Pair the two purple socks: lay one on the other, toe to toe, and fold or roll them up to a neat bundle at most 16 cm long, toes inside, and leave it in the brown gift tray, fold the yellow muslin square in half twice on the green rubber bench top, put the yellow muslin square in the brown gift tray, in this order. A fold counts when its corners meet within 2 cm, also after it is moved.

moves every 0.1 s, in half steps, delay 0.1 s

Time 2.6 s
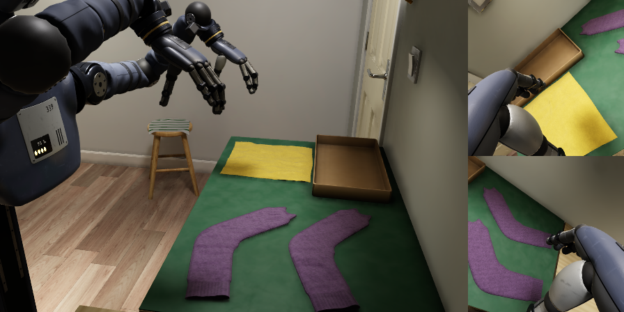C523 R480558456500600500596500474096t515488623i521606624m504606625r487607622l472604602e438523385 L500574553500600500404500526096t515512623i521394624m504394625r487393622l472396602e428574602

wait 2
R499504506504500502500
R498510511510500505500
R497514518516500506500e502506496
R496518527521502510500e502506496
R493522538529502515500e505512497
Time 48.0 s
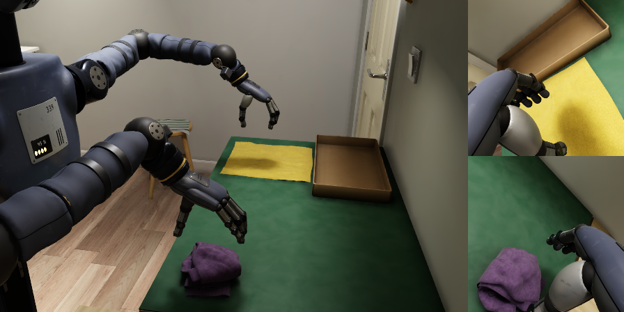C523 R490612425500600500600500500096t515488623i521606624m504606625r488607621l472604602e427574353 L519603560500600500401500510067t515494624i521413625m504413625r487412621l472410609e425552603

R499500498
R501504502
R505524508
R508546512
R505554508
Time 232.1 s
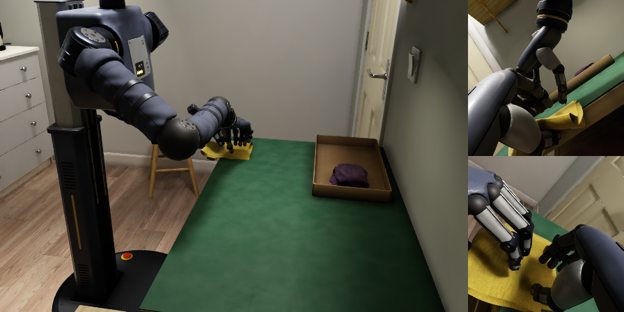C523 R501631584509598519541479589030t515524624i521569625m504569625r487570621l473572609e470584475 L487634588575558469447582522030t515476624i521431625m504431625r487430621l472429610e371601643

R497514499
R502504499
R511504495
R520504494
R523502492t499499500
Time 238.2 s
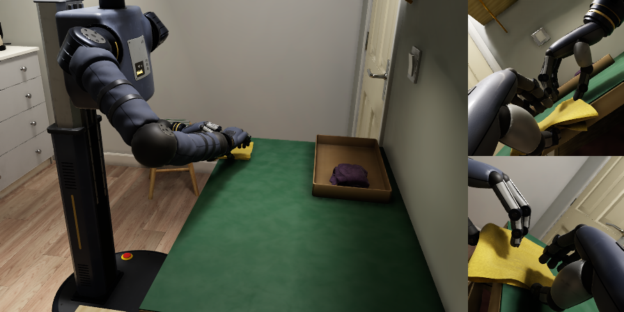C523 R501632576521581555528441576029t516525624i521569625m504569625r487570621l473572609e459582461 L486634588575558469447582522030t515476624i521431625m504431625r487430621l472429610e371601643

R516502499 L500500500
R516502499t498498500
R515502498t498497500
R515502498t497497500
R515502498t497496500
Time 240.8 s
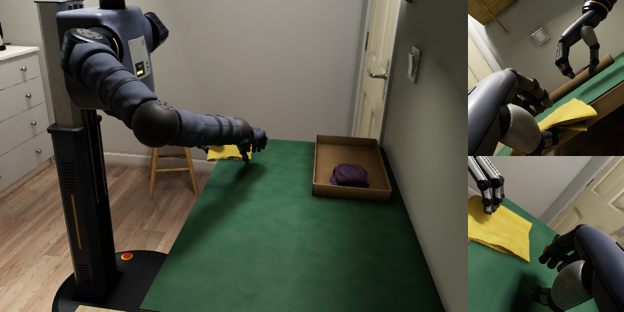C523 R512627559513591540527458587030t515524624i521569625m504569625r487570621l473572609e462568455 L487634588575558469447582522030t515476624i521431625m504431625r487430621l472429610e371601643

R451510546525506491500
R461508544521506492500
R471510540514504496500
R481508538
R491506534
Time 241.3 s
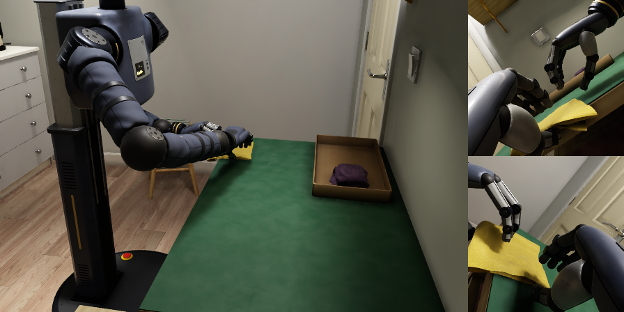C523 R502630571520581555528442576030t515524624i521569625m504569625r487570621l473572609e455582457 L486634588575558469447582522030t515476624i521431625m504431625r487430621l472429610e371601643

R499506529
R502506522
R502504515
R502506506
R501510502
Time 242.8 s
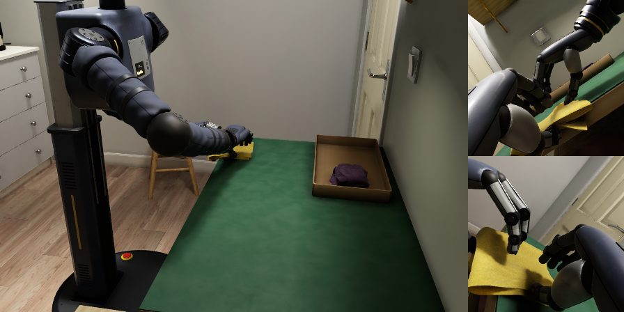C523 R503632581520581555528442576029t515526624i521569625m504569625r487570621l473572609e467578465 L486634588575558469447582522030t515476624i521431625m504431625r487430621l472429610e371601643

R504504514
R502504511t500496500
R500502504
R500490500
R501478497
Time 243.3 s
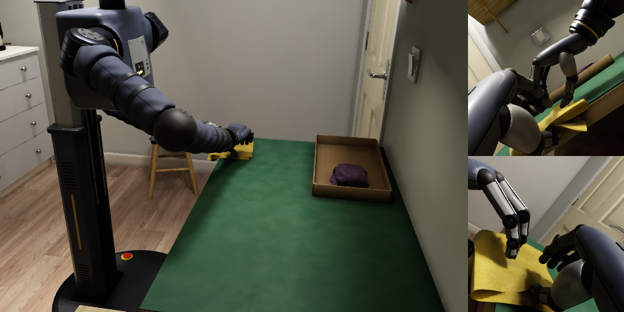C523 R504632583520581555528442576030t515525624i521569625m504569625r487570621l473572609e470576468 L486634588575558469447582522030t515476624i521431625m504431625r487430621l472429610e371601643

R501478494t500499500
R504488488t500502500
R507496477496498500500
R511498465492498503500
R516498454489496505500
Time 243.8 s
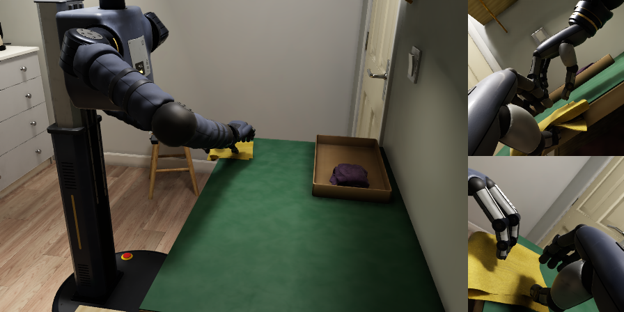C523 R505628579519582553527443578031t515524624i521569625m504569625r487570621l473572609e470572465 L486634588575558469447582522030t515476624i521431625m504431625r487430621l472429610e371601643

R519498445486496504500
R522498434484494505500e475484468
R524498433484494505500e476484470
R515498457489496505500e487488483
R505500485
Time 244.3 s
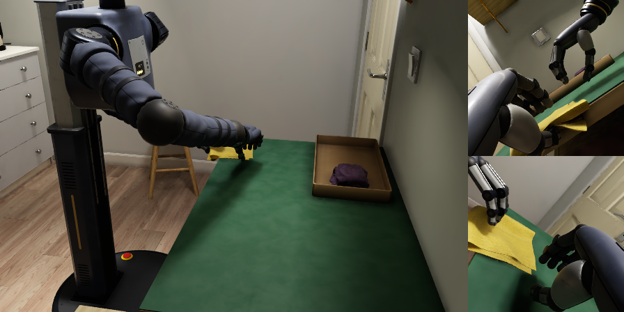C523 R510628563514589543526455585030t515524625i521569625m504569625r487570621l473572609e464568457 L486634588575558469447582522030t515476624i521431625m504431625r487430621l472429610e371601643

R500500500
hold
hold
hold
R481502529507510496500
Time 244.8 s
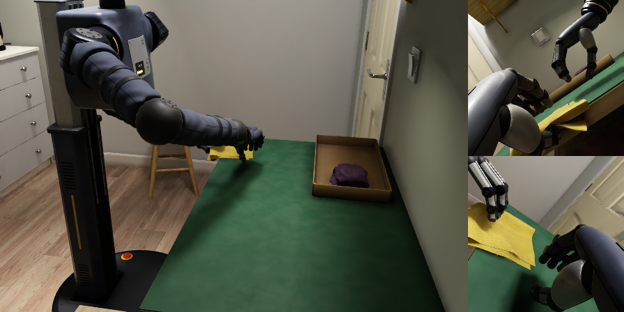C523 R510628563513590542526456586030t515524625i521569625m504569625r487570621l473572609e463568457 L486634588575558469447582522030t515476624i521431625m504431625r487430621l472429610e371601643

R462502555513520494500
R457500558516520495500e570428555
R466502548511518495500e544476548
R471506537510516496500e526508538
R479506527507512496500
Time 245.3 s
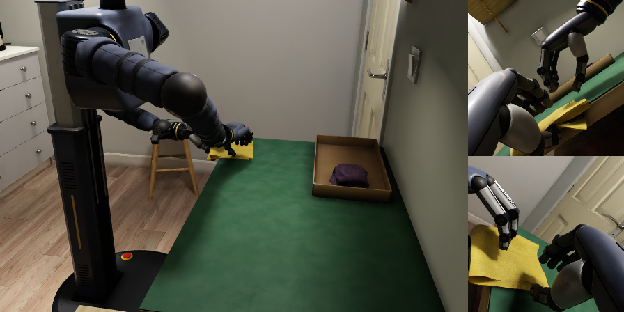C523 R502628575523584548536447576030t515524625i521569625m504569625r487570621l473572609e475557466 L487634589575558469447582522030t515476624i521431625m504431625r487430621l472429610e371601643

R487508520
R494510513
R500514507
R500516504
R498510501
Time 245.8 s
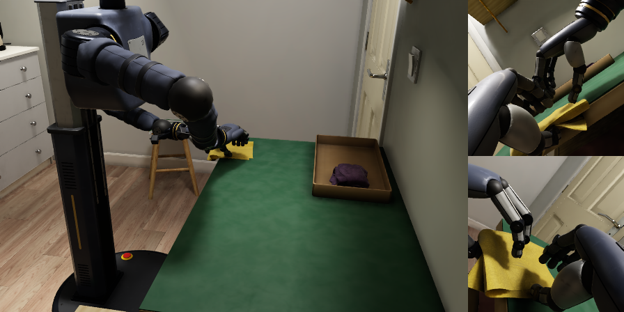C523 R500631579526583549539444574030t515524624i521569625m504569625r487570621l473572609e478560471 L486634589575558469447582522030t515476624i521431625m504431625r487430621l472429610e371601643

R501504502
R503502508
R503502512
R504502517t500498500
R504502517
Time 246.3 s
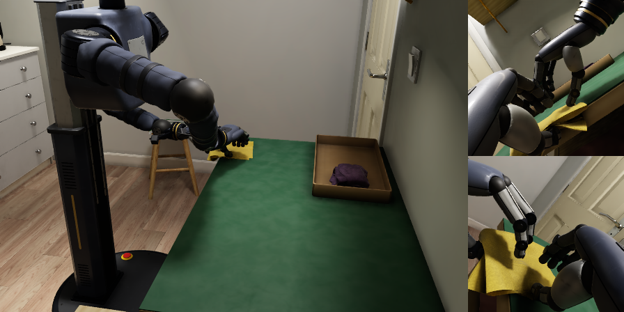C523 R500632581526583549538444574029t515526624i521569625m504569625r487570621l473572609e479561472 L486634588575558469447582522030t515476624i521431625m504431625r487430621l472429610e371601643

R504502517
R504502517
R504502517t500497501
R502502515
R502502511
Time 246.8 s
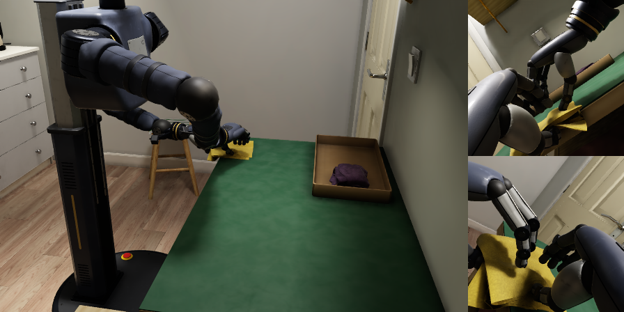C523 R501632585526583549539444574029t514525624i521569625m504569625r487570621l473572609e481561476 L486634588575558469447582522030t515476624i521431625m504431625r487430621l472429610e371601643

R502500503t501497501
R502486499
R501474497
R499476491t501500500
R499488484t500502499
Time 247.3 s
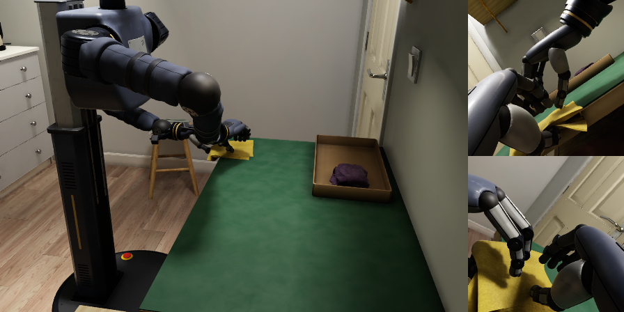C523 R501629585526583549538444574032t515522625i521569625m504569625r487570621l473572609e482559477 L487634588575558469447582522030t515476624i521431625m504431625r487430621l472429610e371601643

R500496469497498502500
R498500456495496503500
R496502441493494504500
R494502438493492504500
R498502459495494503500
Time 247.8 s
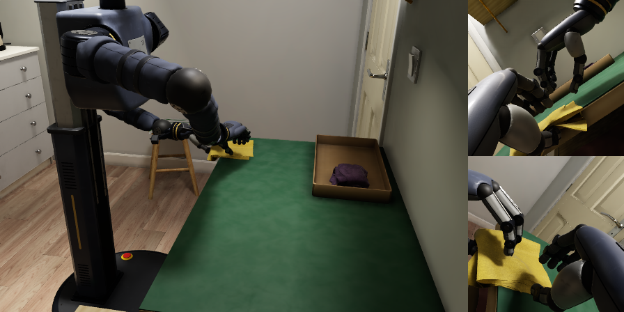C523 R501628574523586546537448577030t515524624i521569625m504569625r487570621l473572609e477555469 L487634588575558469447582522030t515476624i521431625m504431625r487430621l472429610e371601643

hold
R500500500
hold
hold
hold
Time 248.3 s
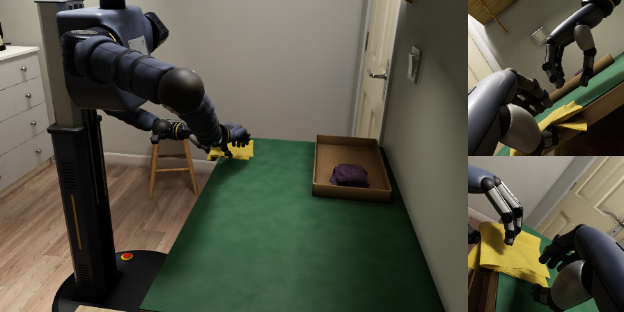C523 R500628571521587545536450579030t515524624i521569625m504569625r487570621l473572609e474554464 L487634589575558469447582522030t515476624i521431625m504431625r487430621l472429610e371601643

R492502529505506497500
R485506555510510494500
R486510549508508495500
R493510526505504497500
R498514508
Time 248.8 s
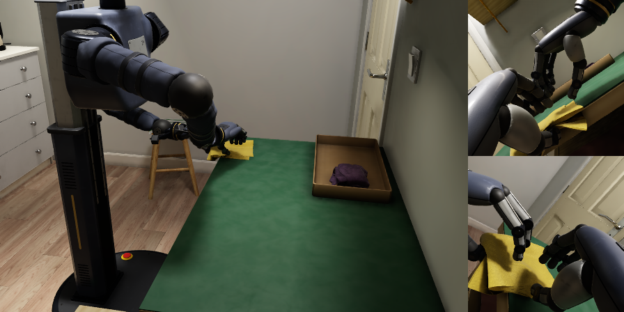C523 R498629579526583549539445574030t515524624i521569625m504569625r487570621l473572609e478558470 L487634589575558469447582522030t515476624i521431625m504431625r487430621l472429610e371601643

R499520503
hold
R501504502
R508502497
R514502496
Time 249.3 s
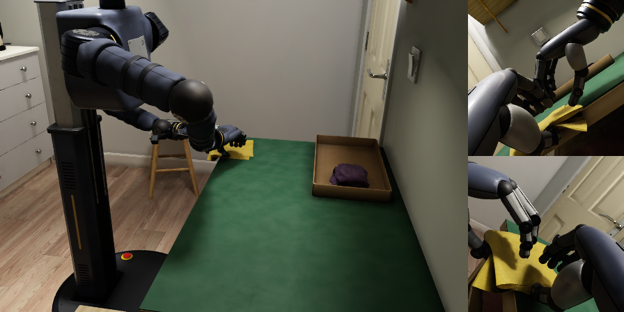C523 R498632580527583549539444573029t515526624i521569625m504569625r487570621l473572609e478561472 L486634588575558469447582522030t515476624i521431625m504431625r487430621l472429610e371601643

R519502497t499498501
R519502497
R519500497t499497501
R518502495t499496501
R520502494
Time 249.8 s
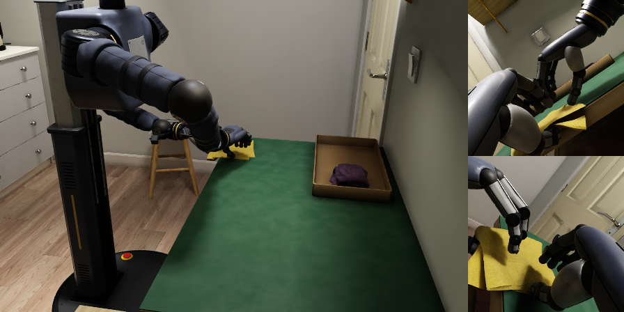C523 R503632579527583549539444573028t516526624i521569625m504569625r487570621l473572609e478561471 L486634588575558469447582522030t515476624i521431625m504431625r487430621l472429610e371601643

R518502495t498496500
R521502496t497495500
R521502496
R518502495
R518502495t497495501
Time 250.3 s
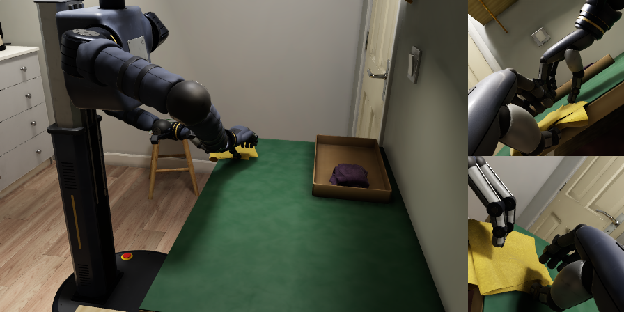C523 R508632578526583549539444573029t516525624i521569625m504569625r487570621l473572609e477562470 L486634588575558469447582522030t515476624i521431625m504431625r487430621l472429610e371601643

R518502495
R518502495
R512504497
R504500500
R502488499
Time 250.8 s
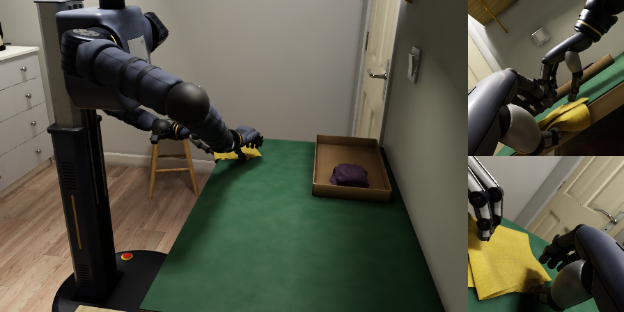C523 R512632577527583549539444573029t515525624i521569625m504569625r487570621l473572609e477563470 L486634588575558469447582522030t515476624i521431625m504431625r487430621l472429610e371601643

R500476496t497495500
R495478484498496501500t500499500
R489488471497492502500t502503499
R486496464495490503500
R484498460495488503500
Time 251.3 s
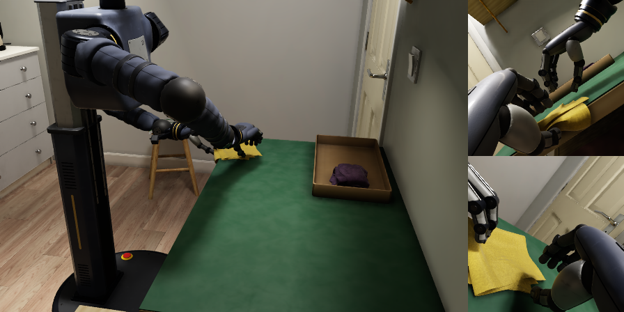C523 R510628573524584549536446576032t514522624i521569625m504569625r487570621l473572609e475559466 L486634588575558469447582522030t515476624i521431625m504431625r487430621l472429610e371601643

R484498463495486503500
R487500465495490503500
R495502477496496500500
hold
hold
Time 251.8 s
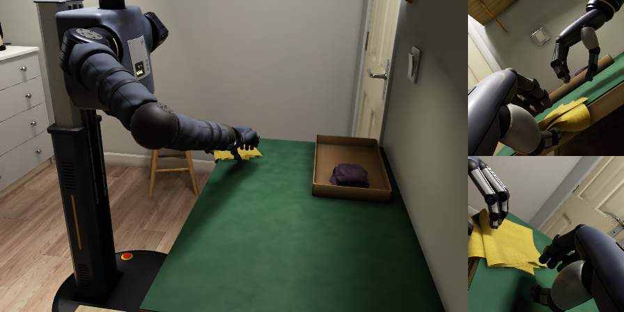C523 R507628564519587546531450581031t515524624i521569625m504569625r487570621l473572609e461569455 L486634588575558469447582522030t515476624i521431625m504431625r487430621l472429610e371601643

hold
R500500500
R499500503
R503500519503502501500
R509500537504506500500
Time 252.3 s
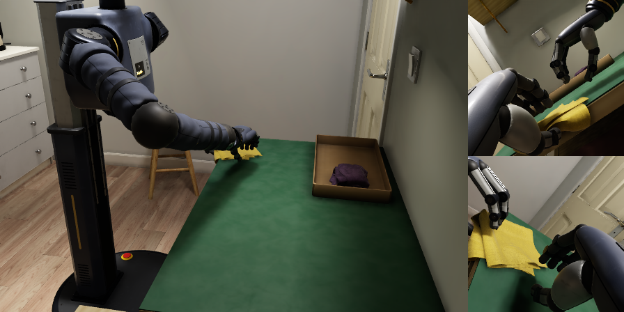C523 R507628565519586547531450581031t515524624i521569625m504569625r487570621l473572609e461569455 L486634588575558469447582522030t515476624i521431625m504431625r487430621l472429610e371601643

R515500542505510497500
R517502541505512497500
R513504546505512497500
R512506542503512498500
R508508531502508499500
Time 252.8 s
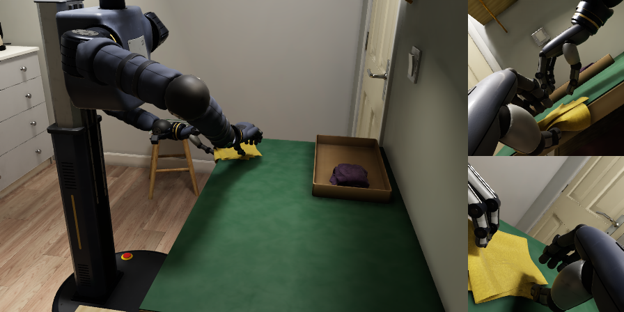C523 R511629577525583549537445575031t515524624i521569625m504569625r487570621l473572609e477558468 L486634588575558469447582522030t515476624i521431625m504431625r487430621l472429610e371601643

R504510517
R502516506502500499500
R500518500
hold
R497504499
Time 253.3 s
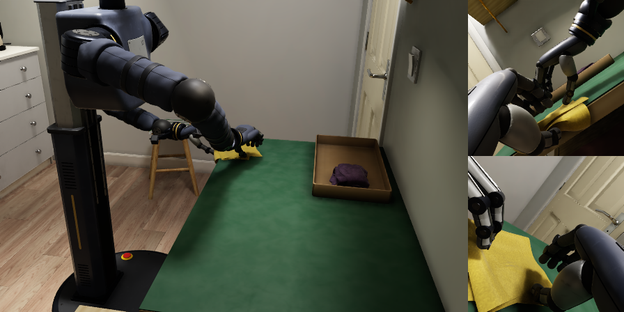C523 R512632580527583550539444573029t515525624i521569625m504569625r487570621l473572609e479561473 L486634588575558469447582522030t515476624i521431625m504431625r487430621l472429610e371601643

R492502498t500499501
R487502494
R485502491
R485500491t501497501
R483500492t501496501
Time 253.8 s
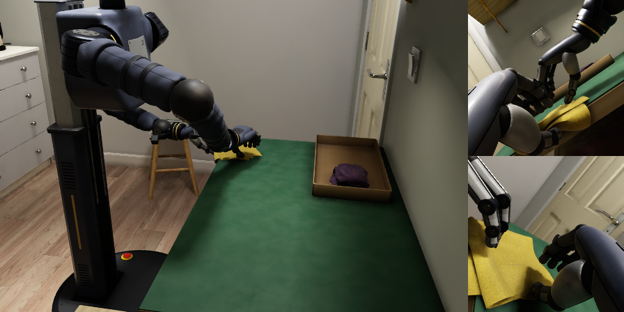C523 R509632579527583549539444573027t515527624i521569625m504569625r487570621l473572609e479561472 L486634588575558469447582522030t515476624i521431625m504431625r487430621l472429610e371601643

R484502494t501495501
R486502492
R487502491t501495501
Rt501494501
R497496499
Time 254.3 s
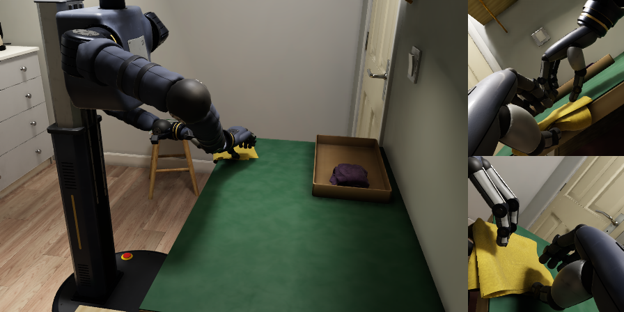C523 R506632577527583549539444573028t515526624i521569625m504569625r487570621l473572609e477561470 L486634588575558469447582522030t515476624i521431625m504431625r487430621l472429610e371601643

R499482498
R500474493t501495500
R503482482498496501500t500500499
R505492471495492503500t499503499
R507496467495490503500e480492472
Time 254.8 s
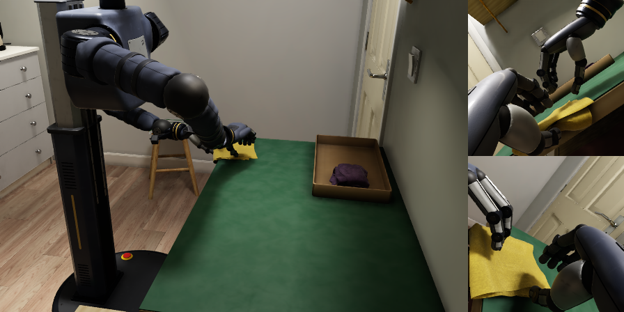C523 R505629574525584549538445575033t516522624i521569625m504569625r487570621l473572609e476557467 L486634589575558469447582522030t515476624i521431625m504431625r487430621l472429610e371601643

R506498468497490502500e477500472
R505500471497490502500e471514469
R505498471495488503500e465522468
R506500472494492502500e472516475
R504504483
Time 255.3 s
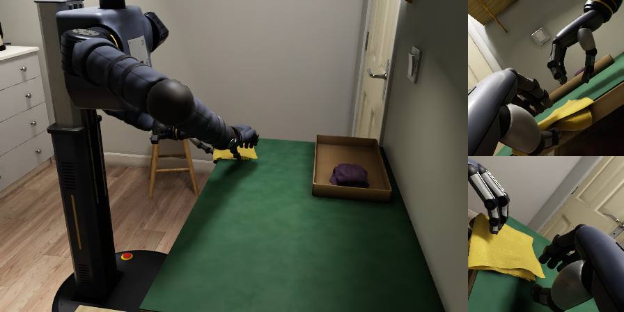C523 R507628565518586547531449580031t515524624i521569625m504569625r487570621l473572609e469559459 L486634588575558469447582522030t515476624i521431625m504431625r487430621l472429610e371601643

hold
hold
hold
hold
R495498518503502501500e521484518
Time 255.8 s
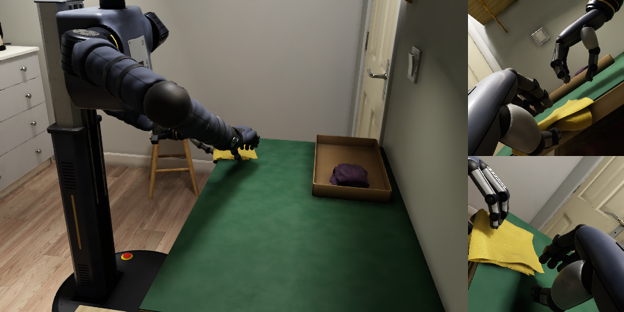C523 R507628564518587547531450581031t515524624i521569625m504569625r487570621l473572609e468559458 L486634588575558469447582522030t515476624i521431625m504431625r487430621l472429610e371601643

R494498532503506498500e538470533
R496500535502508496500e538474537
R497502533503510498500
R494500539506510498500
R491500546506510498500
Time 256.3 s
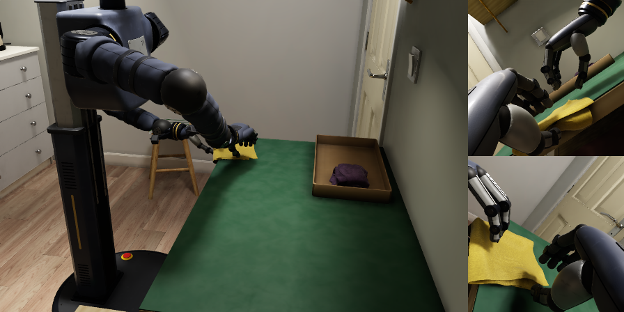C523 R506628572522585548535447577031t515524624i521569625m504569625r487570621l473572609e475555465 L487634589575558469447582522030t515476624i521431625m504431625r487430621l472429610e371601643

R492500540503510498500
R495502529
R498504515502502499500
R500508507e497518499
R501514502e491528494
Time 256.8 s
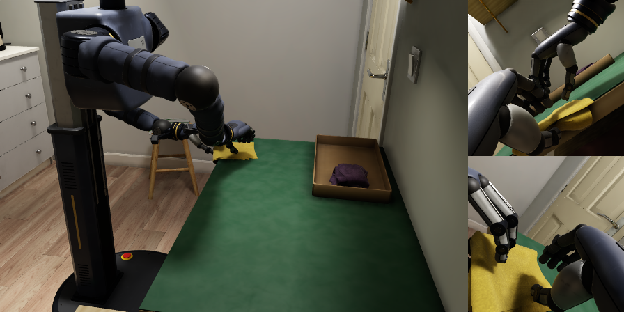C523 R505629581526583549539444574031t515524624i521569625m504569625r487570621l473572609e481555474 L486634589575558469447582522030t515476624i521431625m504431625r487430621l472429610e371601643

R500520500e490534495
R498516501e492524495
hold
R496502500
R488502500
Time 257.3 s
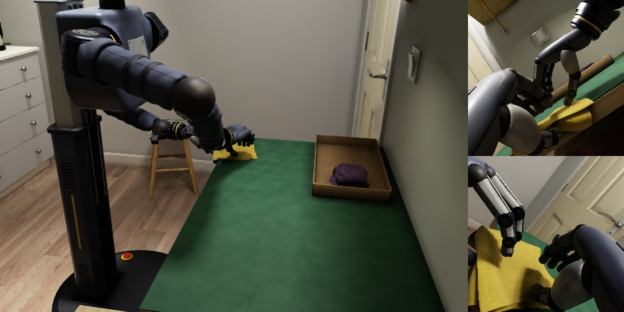C523 R505632581526583549539444573029t515525624i521569625m504569625r487570621l473572609e479560473 L486634588575558469447582522030t515476624i521431625m504431625r487430621l472429610e371601643

R484502501t501499501
R483502499t501498501
R483500499
R483500499t502496501
R484500501
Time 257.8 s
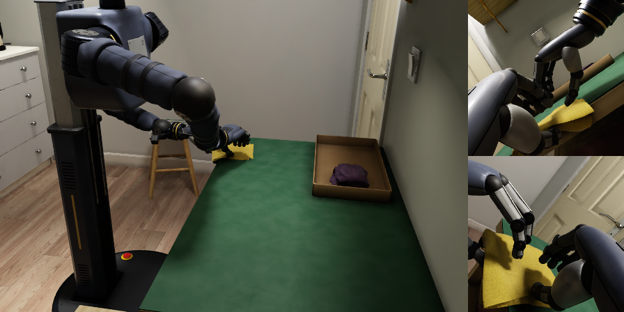C523 R501632581526583549539444573028t514526624i521569625m504569625r487570621l473572609e479560473 L486634588575558469447582522030t515476624i521431625m504431625r487430621l472429610e371601643

R484502501t502496501
R488502500
Rt501495500
R499490498
R500476496
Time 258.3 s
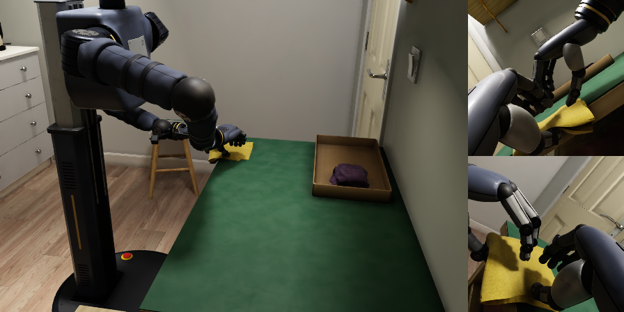C523 R498632581526583549539444573029t515526624i521569625m504569625r487570621l473572609e479560473 L486634588575558469447582522030t515476624i521431625m504431625r487430621l472429610e371601643

R502478489
R509490480498498501500t500501500
R518496469497494502500t499502500
R526498460496490500500t499503500
R526498460496490500500
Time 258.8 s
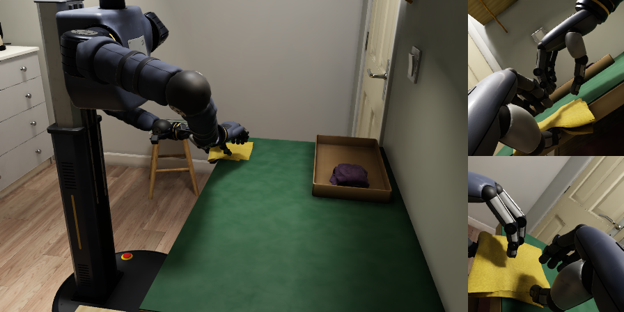C523 R500628575524584549537446576031t515523624i521569625m504569625r487570621l473572609e477556469 L487634588575558469447582522030t515476624i521431625m504431625r487430621l472429610e371601643

R522498467497492502500t500501500
R519500471497492502500
R517498478497492502500e454550465
R517498475497494502500e431588463
R514502477
